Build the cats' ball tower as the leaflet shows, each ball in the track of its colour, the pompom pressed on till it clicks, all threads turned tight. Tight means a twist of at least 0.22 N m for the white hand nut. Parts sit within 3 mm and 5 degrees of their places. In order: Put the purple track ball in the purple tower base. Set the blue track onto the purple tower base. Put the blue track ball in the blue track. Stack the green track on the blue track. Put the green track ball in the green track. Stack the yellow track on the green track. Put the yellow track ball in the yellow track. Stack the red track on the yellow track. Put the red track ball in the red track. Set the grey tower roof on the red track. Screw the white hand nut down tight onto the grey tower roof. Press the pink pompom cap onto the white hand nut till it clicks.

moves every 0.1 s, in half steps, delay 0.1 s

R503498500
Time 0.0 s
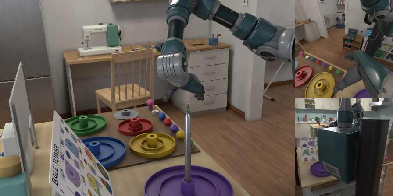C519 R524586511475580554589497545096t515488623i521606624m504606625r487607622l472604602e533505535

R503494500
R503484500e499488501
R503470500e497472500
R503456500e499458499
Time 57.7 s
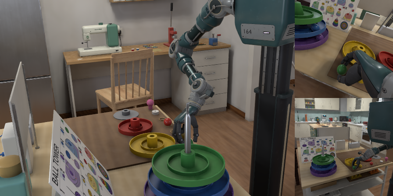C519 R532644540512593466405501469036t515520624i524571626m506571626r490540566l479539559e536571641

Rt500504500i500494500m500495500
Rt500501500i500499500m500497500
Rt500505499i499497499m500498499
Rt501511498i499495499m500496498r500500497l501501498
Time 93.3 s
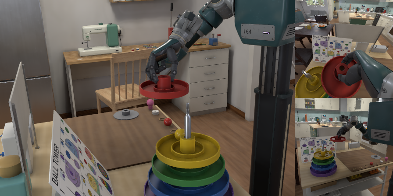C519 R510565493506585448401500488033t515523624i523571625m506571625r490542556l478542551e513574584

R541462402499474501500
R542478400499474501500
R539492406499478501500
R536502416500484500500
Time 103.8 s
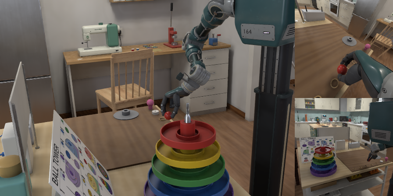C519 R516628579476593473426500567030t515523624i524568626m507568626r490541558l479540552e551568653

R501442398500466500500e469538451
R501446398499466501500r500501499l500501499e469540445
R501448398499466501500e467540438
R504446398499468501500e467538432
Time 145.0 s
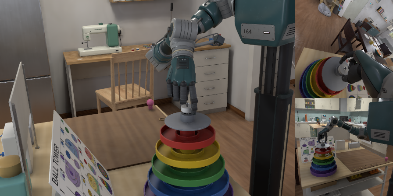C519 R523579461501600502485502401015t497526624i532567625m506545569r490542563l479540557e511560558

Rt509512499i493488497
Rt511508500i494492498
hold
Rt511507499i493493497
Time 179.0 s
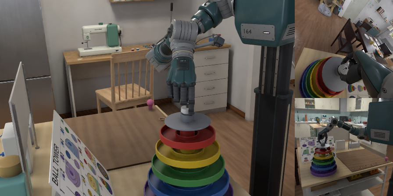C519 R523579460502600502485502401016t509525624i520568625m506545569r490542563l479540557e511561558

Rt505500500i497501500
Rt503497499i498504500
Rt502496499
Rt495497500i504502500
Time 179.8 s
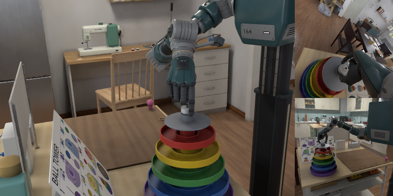C519 R523579461502600502485502401020t504523624i526571626m506545569r490542563l479540557e511561558

Rt502511500i498490499
Rt509512499i493488497
Rt512509500i494491498
Ri495493498
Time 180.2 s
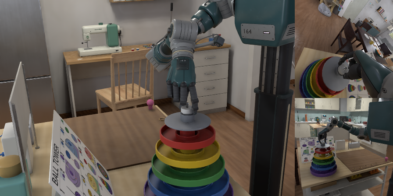C519 R523579461502600502485502401006t497532624i532561625m506545569r490542563l479540557e511561558

Rt512507500i494493498
Rt512507498i493494497
Rt514508498i492494497
Rt514508498i491493497
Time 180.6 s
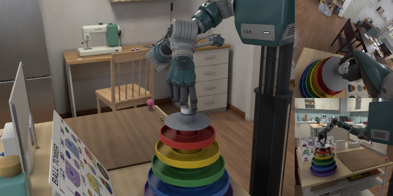C519 R523579461502600502485502401010t500529625i529563626m506545569r490542563l479540557e511560558

Rt514510497i491492497
Rt513511497i492491497
Rt512512496
Rt506501500i496500500
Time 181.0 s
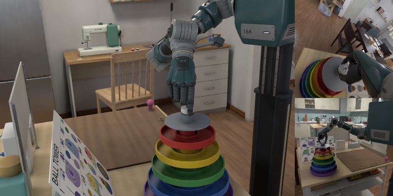C519 R523579460502600502485502401017t510525624i518569625m506545569r490542563l479540557e511561558

Rt504498500i498502500
Rt502496500i499504500
Rt498497500i502503500
Rt490499500i510500500
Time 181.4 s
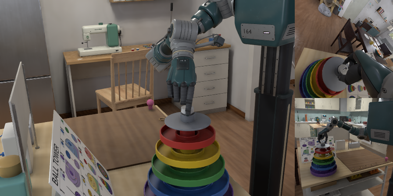C519 R523579461502600502485502401022t516522624i514573626m506545569r490542563l479540557e511561558

Rt483505500i516495500
Rt481509499i517491499
Rt488510499i510491499
Rt499511500i502490499
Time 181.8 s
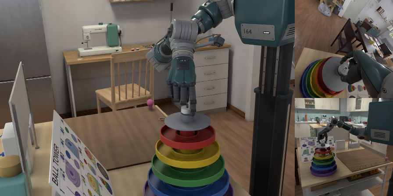C519 R523579461502600502485502401014t498527624i532567625m506545569r490542563l479540557e511561558

Rt507512500i495489499
Rt510512500i493489498
Rt510508500i494493498
Rt511507499
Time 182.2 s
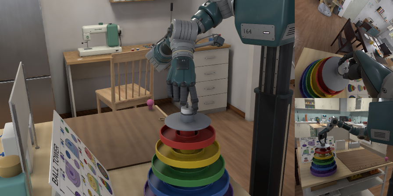C519 R523579461502600502485502401006t497531625i531561625m506545569r490542563l479540557e511561558

Rt512507499i494494497
Rt513507498i493494497
R503500500t514508498i491494497
Rt514509497i491493497
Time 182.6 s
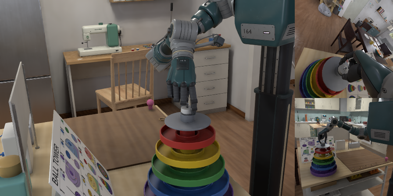C519 R523579461502600502485502401012t502527624i527564625m506545569r490542563l479540557e511561558

Rt513511497i491492497
Rt511512497i493490497
Rt509513497
Rt503500499i497502500
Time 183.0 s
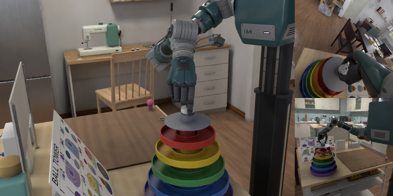C519 R523579460502600502486502401017t514524625i516569625m506545569r490542563l479540557e511561558

Rt501497499i499504500
Rt499496500i500504500
Rt493498500i507502500
Rt485502500i514498500
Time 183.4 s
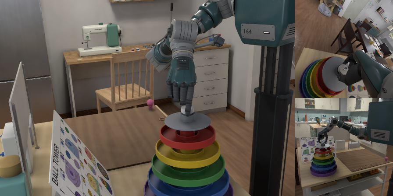C519 R523579461502600502485502401022t516521624i515573625m506545569r490542563l479540557e511561558

Rt481508500i518493500
Rt485510500i514490500
Rt494510500i505490499
Rt504512499i497489498
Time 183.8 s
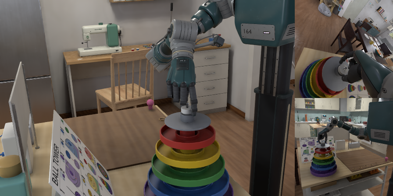C519 R523579461502600502485502401012t496528625i534566626m506545569r490542563l479540557e511561558

Rt509512499i493488497
Rt511508500i494492498
Ri494493498
Rt511507499i493494497
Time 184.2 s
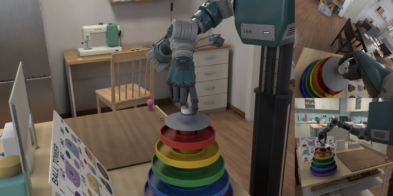C519 R523579461502600502485502401006t498531624i531561625m506545569r490542563l479540557e511561558

Rt512507498i493494497
Rt514508498i492494497
Rt514509497i491493497
Rt514510497i491492497
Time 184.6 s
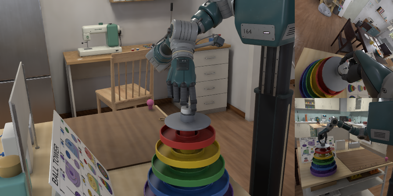C519 R523579461502600502485502401013t503527624i527565625m506545569r490542563l479540557e511561558

Rt512512497i492491498
Rt510513497
Rt504501500i497500500
Rt502497499i499503499
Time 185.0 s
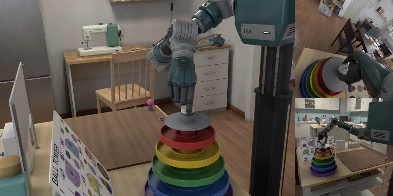C519 R523579461502600502486502401017t516525625i515570626m506545569r490542563l479540557e511561558

Rt500496499i499504499
Rt496497500i503503500
Rt488500500i511499500
Rt482505500i517494500
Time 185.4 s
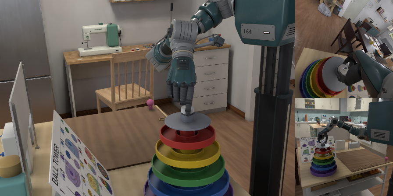C519 R523579461502600502485502401023t514521624i516574625m506545569r490542563l479540557e511561558

Rt482509500i517491500
Rt490510500i509491500
Rt501511500i500490499
Rt508513499i493488498
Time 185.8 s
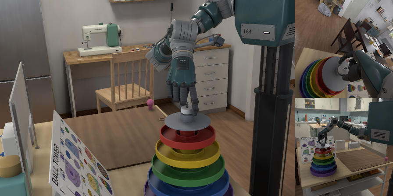C519 R523579461502600502485502401010t495530624i534564625m506545569r490542563l479540557e511561558

Rt510512499i493489497
Rt510508500i494492498
Rt511507499i494493497
Rt512506499i492494497
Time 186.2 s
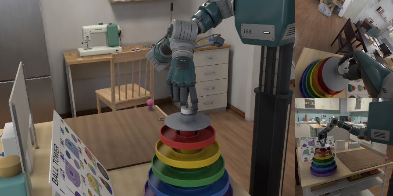C519 R523579461502600502485502401007t498531624i531561625m506545569r490542563l479540557e511561558

Rt513507498i491494497
Rt514508498i491493497
Rt514510497i492492497
Rt513511497i493491497
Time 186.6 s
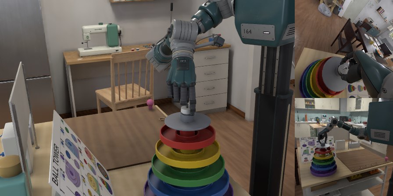C519 R523579461502600502485502401015t506526625i523567626m506545569r490542563l479540557e511561558

Rt511512496i494489497
hold
Rt503499500i497502500
Rt501496500i499504500
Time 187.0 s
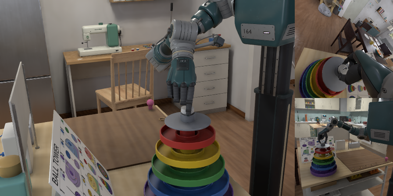C519 R523579460502600502486502401017t516525624i514570625m506545569r490542563l479540557e511561558

Rt498496500i501504500
Rt491498500i508501500
Rt484503500i515496500
Rt481508500i518492500
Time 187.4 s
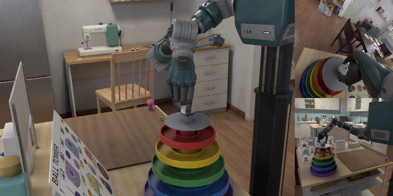C519 R523579461502600502485502401023t514521624i516573626m506545569r490542563l479540557e511561558

Rt487510500i513491500
Rt497511500i504490499
Rt506512499i496489498
Rt509512499i492488497
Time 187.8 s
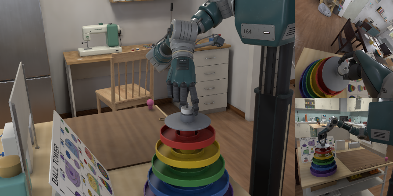C519 R523579461502600502485502401008t496531625i534562625m506545569r490542563l479540557e511561558

Rt511508500i494492498
Ri494493498
Rt512507499i494493497
Rt512507498i492494497
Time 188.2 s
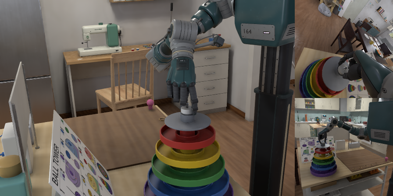C519 R523579461502600502485502401007t499531625i531562626m506545569r490542563l479540557e511561558

Rt513508498i491493497
Rt514509497i491493497
Rt514510497i492491497
Rt513512497i493490497
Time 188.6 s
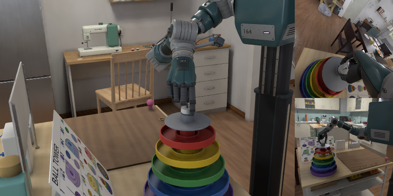C519 R523579460502600502486502401015t506526625i523567626m506545569r490542563l479540557e511561558

hold
Rt504500500i496501500
Rt502497499i498504500
Rt501496499
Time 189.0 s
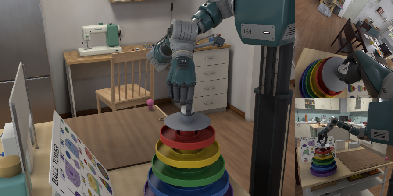C519 R523579460502600502486502401018t515524625i515571626m506545569r490542563l479540557e511561558

Rt495497499i504502499
Rt487501500i513498500
Rt481507500i518494500
Rt483509500i516491500
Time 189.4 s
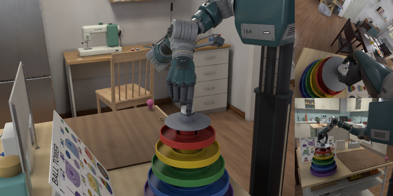C519 R523579461502600502485502401022t508522624i523572626m506545569r490542563l479540557e511561558

Rt492510500i507490499
Rt502511500i498489499
Rt509512500i493488498
Rt511509500
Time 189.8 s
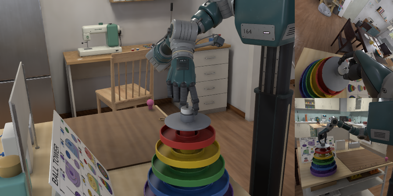C519 R523579461502600502485502401007t496531624i533562625m506545569r490542563l479540557e511561558

Rt511507500i494493498
Rt511507499i493493497
Rt512507499i492494497
Rt514507498i492494497
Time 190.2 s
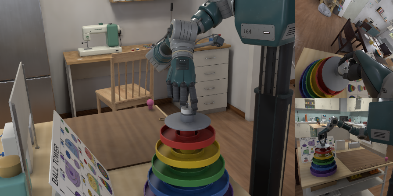C519 R523579461502600502485502401008t499530624i529563626m506545569r490542563l479540557e511561558

R503500500t515508498i492493497
Rt515509497i491492497
Rt515511497i492491497
Rt513512497i494490497
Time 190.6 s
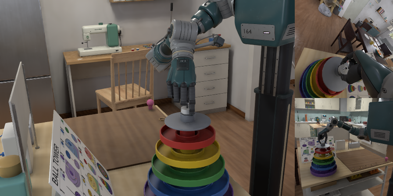C519 R523579460502600502486502401016t506526624i520568626m506545569r490542563l479540557e511561558

Rt509512497
Rt507507499i498494499
Rt506499500i498502500
Rt506496500i498505500
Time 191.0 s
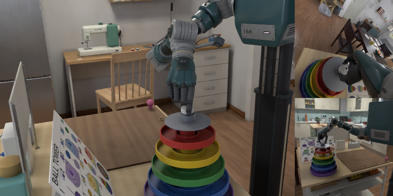C519 R523580460502600502486502401017t510524624i515569626m506545569r490542563l479540557e511561558

hold
Rt501498500i500502500
Rt499499500i501501500
hold
Rt501500500
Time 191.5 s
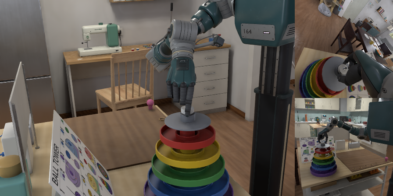C519 R523579461502600502485502401024t515521624i515574626m506545569r490542563l479540557e511561558

Rt500499500i500499500m500499504r500499501l500499501
Rr500498503l500500502
Rm500499504l500500502
R504488501r500500502l500500502
R503474500r500500501
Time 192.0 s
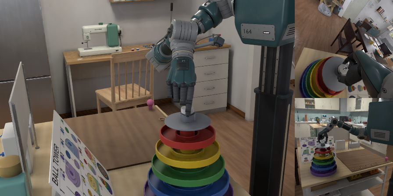C519 R523579461502600502485502401023t515520624i515573626m506544573r490540565l478540559e511560558

R503462500
R503458500l501499500
R503468500
hold
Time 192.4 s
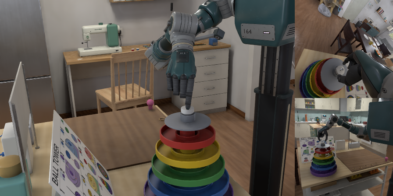C519 R523572461502600502485502401023t515520624i515573626m506544574r490540566l479539559e510557556

R503496500
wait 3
Ri500501500
Rt499495501i501507501m500501505
Rt499485502i502517501m499506526
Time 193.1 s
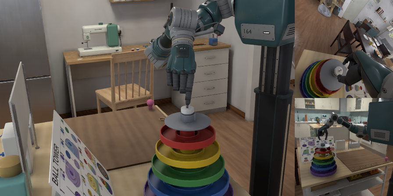C519 R523571460502600502485502401024t515520624i515574626m506544574r490540566l479539559e509557556

Rt500475501i506525500m498531546
Rt500474499i505521499m500551544
Rt501482497i503514498m502551526
Ri503507498m500532506
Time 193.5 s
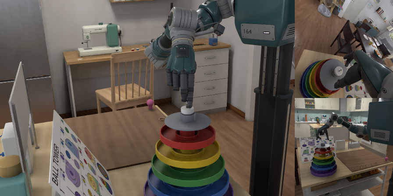C519 R523571460502600502485502401082t515493625i521601626m506580623r490540566l479539559e510557556

Rt500497499m501518500
hold
hold
hold
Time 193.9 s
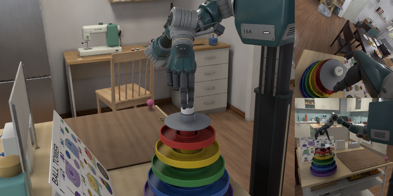C519 R523571460502600502485502401096t515488623i523606624m507606625r490540566l479539559e510557556

R503504500t500508501i500497501m500497500
R503508500t500513501i500491501m500491500
R503510500t500516501i500489501m500488500
R503508500t500513500i500488500m500488500
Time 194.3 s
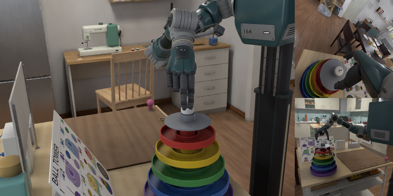C519 R523572460502600502485502401087t515498624i523599626m507601625r490540566l479539559e510557556

R503508500t500513500i501489500m500488500
R503506500t500514500i500489500m500488500
R501506499t500509500i500488500m500488500
R501508499t500506500i500489500m500489500
